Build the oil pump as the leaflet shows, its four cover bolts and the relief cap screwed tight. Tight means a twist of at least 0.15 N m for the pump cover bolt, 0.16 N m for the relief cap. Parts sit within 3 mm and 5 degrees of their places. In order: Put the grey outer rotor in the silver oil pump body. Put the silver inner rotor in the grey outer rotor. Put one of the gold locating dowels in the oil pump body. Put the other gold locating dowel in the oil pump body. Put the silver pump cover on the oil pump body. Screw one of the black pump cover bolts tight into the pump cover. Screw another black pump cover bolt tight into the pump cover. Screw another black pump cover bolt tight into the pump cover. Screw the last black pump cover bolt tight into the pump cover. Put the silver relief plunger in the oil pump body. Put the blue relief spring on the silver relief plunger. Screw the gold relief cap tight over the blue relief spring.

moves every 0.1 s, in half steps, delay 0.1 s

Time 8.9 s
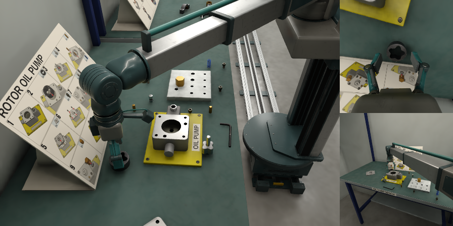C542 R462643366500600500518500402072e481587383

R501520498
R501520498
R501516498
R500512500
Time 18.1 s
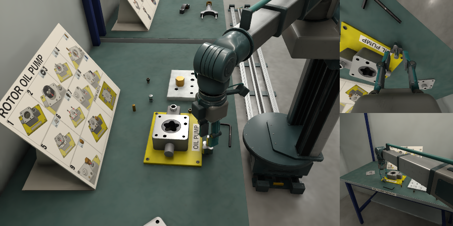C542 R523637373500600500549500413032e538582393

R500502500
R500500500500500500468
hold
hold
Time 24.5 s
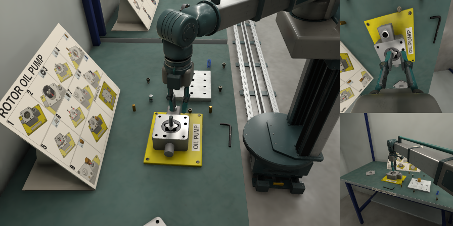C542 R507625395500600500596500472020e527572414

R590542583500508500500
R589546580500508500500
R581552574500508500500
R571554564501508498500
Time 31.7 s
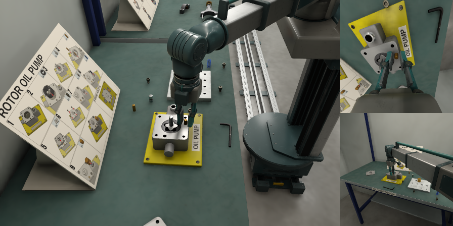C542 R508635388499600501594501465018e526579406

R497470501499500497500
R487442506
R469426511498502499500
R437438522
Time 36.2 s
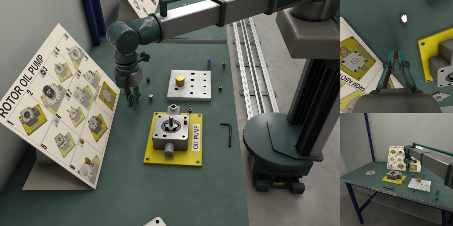C542 R468640413500600500590500456009e489583425

R543456376
R555456379
R575456389
R588458402
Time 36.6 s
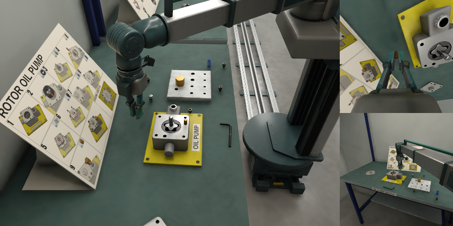C542 R476633393500600500590500456009e496577407

R594468415
R588482428
R564504451500500500500
R537520471
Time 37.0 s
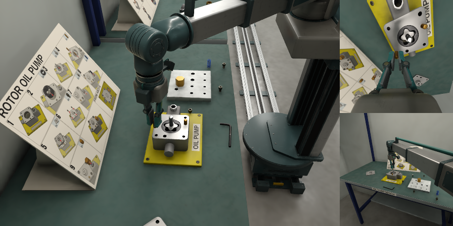C542 R490628379500600500590500456009e509573396

R516520489
R505512496
hold
hold
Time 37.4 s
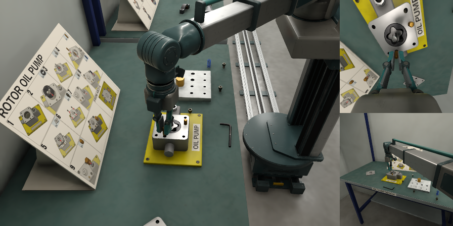C542 R494631377500600500590500456009e511576394

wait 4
R500502500
R500506500502500501500
R500512500
R500516500
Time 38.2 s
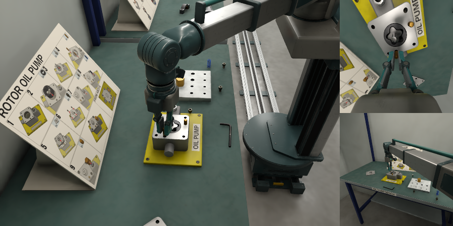C542 R494631377500600501590500456009e511576394

R500520500
R500520500
hold
R500508500
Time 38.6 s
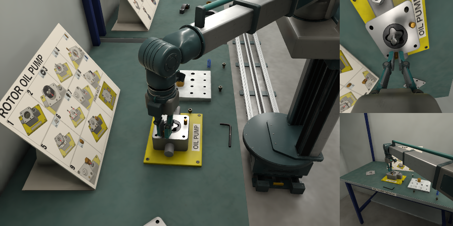C542 R494634377500600501590501456009e511579394

hold
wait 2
R500502500500500500510
R500502500500500500509
hold
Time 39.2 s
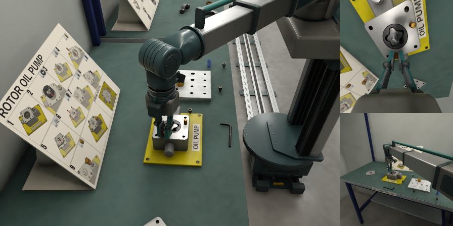C542 R494635377500600501590501456010e511579394

hold
hold
hold
R500486500
R499470494498500499500
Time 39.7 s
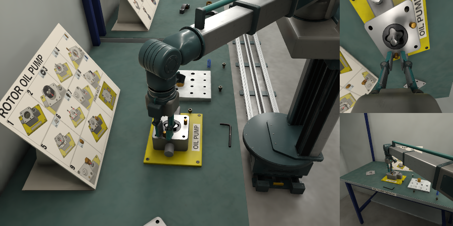C542 R494634377500600501590501456018e511579394

R497458467494500501500
R493460432491500504500
R491478395487500506500
R487498374486500508534
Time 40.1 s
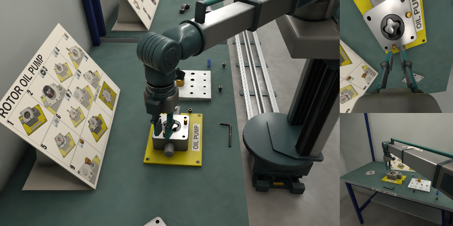C542 R493628368498600496590500456018e511574388

R485514363486500508500
R484524360484500507500
R485526358483500508500
R486528361483500508500
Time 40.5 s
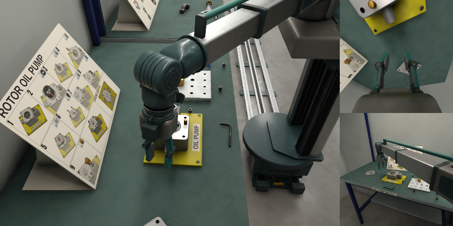C542 R490631345494599488590500456050e510576371

R487528359483500508500
R486528361483500508500
R487528367483500508500
R487530378486500508500
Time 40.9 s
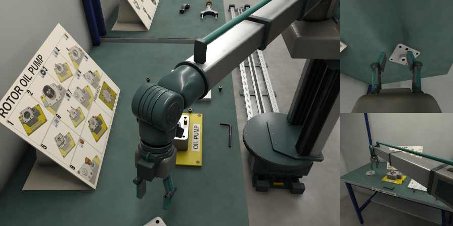C542 R488636322490597479590500456052e509582354

R491532409489500507500
R495532440
R498522473494500501500
R499510490497500501500
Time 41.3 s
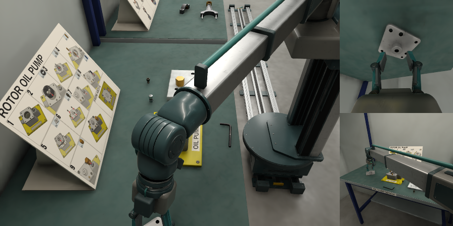C542 R487641310487596474590500456052e509587344

hold
hold
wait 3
R499508502504502498500
R501518503507504497500
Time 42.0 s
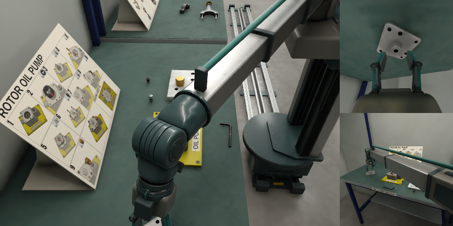C542 R487641309487596474590500456052e509587344

R501528503
R502530501
R500526500
hold
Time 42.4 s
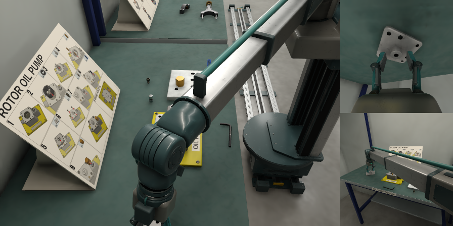C542 R487646310488596477589500454052e509591343

R500508500
hold
R500502500500500500460
R500500500500500500460
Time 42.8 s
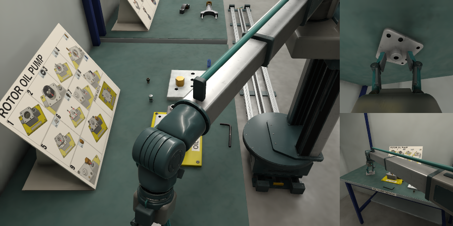C542 R487647310488596477589500454052e509592343

R500500500500500500460
R500500500500500500460
R500500500500500500466
hold
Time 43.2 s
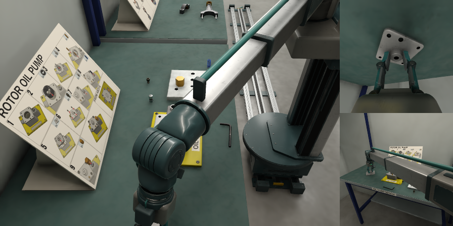C542 R487647310488596477589500454031e509592343

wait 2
R501486503501502498500
R501470510501504498500
R504448538500510500500
R511434573500518500500
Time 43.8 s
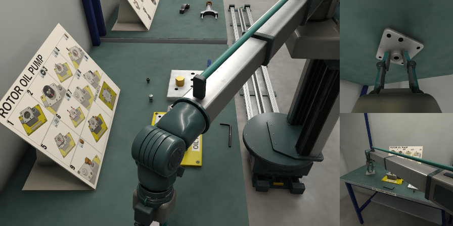C542 R487643311488597478588500453031e509589344

R517434605500528500500
R521440624500534500500
R522450634500536500500
R521456639500536500500
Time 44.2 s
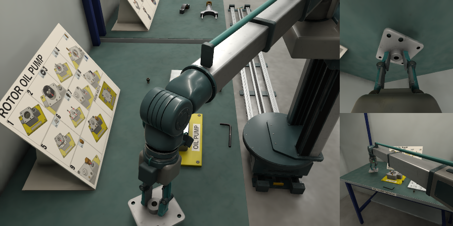C542 R490634330484597480579500438031e515580361

R520456640500536500500
R520456640500536500500
R523458640500536500500
R524458638500538500500
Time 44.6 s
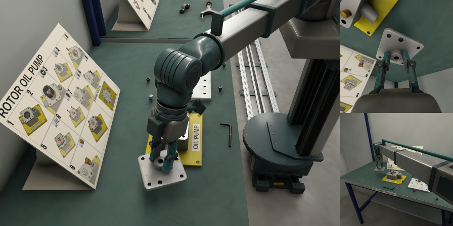C542 R494627353480597483564500423031e521574382

R521458639500538500500
R522460637500538500500
R520470630500534500500
R517484619500530500500
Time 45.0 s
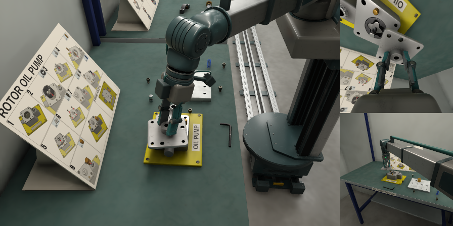C542 R497620376477596487546499411031e527568401

R514504587501522498500
R509518550501514498500
R503518521
R501512506
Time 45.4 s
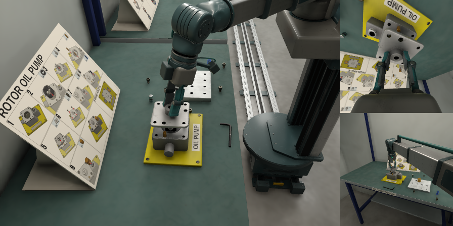C542 R499622387476597490537499407031e529570411

hold
hold
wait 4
R500500500502500501500
R500502500
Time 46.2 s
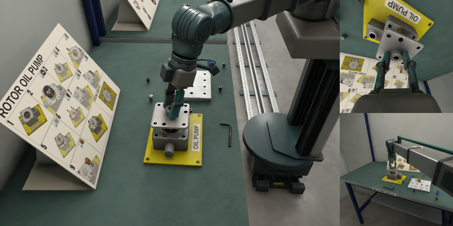C542 R499622387476597490537500407031e529570411

R500506500
R500508500
R500510500
R500510500
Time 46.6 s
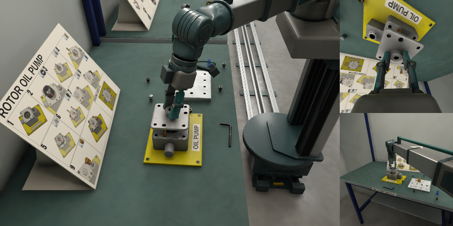C542 R499624387476597491537500407031e529572410

hold
hold
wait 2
R502506501
R502514501
